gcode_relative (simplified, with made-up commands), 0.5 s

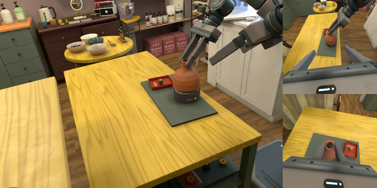R 607 -254 185, 66 -1 -75, -2 -100 0, 38. L 587 -28 283, 10 -74 -67, -99 -13 0, 128. Camera 1079 499 568, -28 -82 -51, -91 39 -12

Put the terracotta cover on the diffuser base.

T1 G91 G1 X0.5 Y0.5 Z-16.5 A0.0 B0.0 C0.0 S27.3
T2 G91 G1 X0.0 Y-0.1 Z0.0
